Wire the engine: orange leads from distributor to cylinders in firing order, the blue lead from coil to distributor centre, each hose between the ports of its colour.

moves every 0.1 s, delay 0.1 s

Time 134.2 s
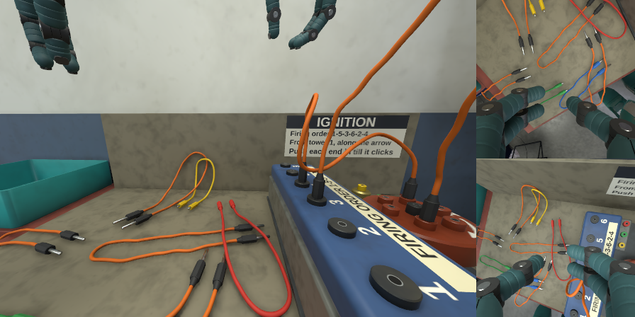C514 R522467327471591529595524521026t500478645i512521647m488521647e600441276 L446484301500600501581500442024t500521646i512480647m488479646e391436252 E496513

L497526490500460500500
L497525490500459500500
L498525490499459499500
L498526490499460499500e495500494
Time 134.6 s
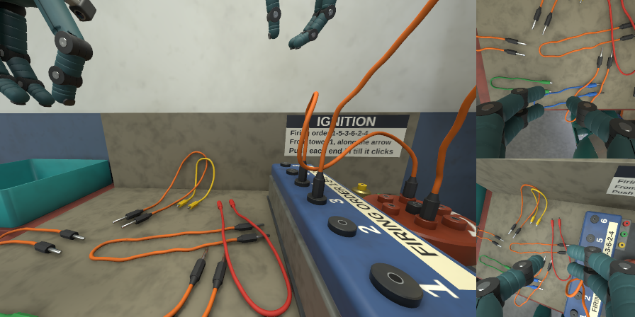C514 R522467327471591529595524521026t500478645i512521647m488521647e600441276 L444495297500600500600500498024t500521646i512480647m488479646e387437250 E496513

L497526490500460499500e495501494
L497526490500459500500e495503496
L497528489499459500500e496506499
L498527490500460499500e496505498
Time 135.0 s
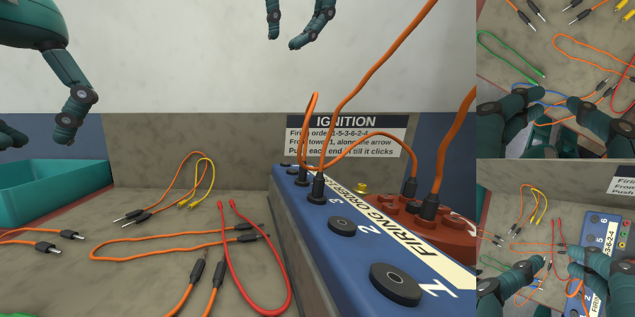C514 R522467327471591529595524521026t500478645i512521647m488521647e600441277 L443507293500600500584500555024t500521646i512480647m488479646e385438248 E496513

L498528490500460499500e496505498
L497530489499460500500e497507501
L497532488499459500500e496508501
L497536487500461499500e497510502
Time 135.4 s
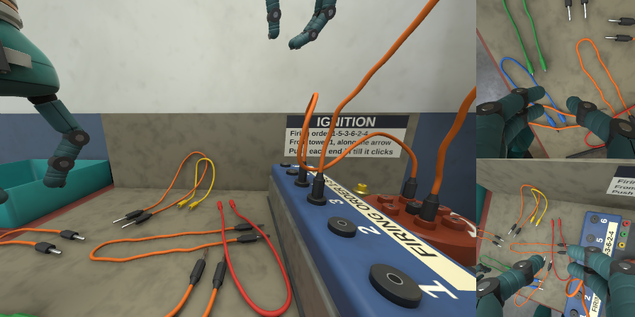C514 R522467327471591529595524521026t500478645i512521647m488521647e600441276 L442520288500600500538500592024t500521646i512480647m488479646e384441248 E496513

L498538488500471499500e498511504
L498539489500482500500e498514507
L498530492500491500500e501511507
L499521494
